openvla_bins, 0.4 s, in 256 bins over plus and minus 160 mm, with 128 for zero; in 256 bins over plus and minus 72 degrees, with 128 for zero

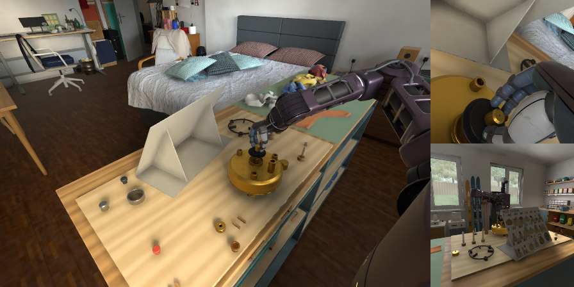R 141 9 692, 1 81 58, -41 -53 74, 21, tips 12 22 104, 21 56 105, 5 55 105, -8 34 50, -18 34 45. Base. Camera 573, -1 -82 -58

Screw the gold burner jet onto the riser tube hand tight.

128 128 128 127 110 115 70 128 128 128 127 128 128 129 128 129 128 128 131 129 128 130 128 128 128
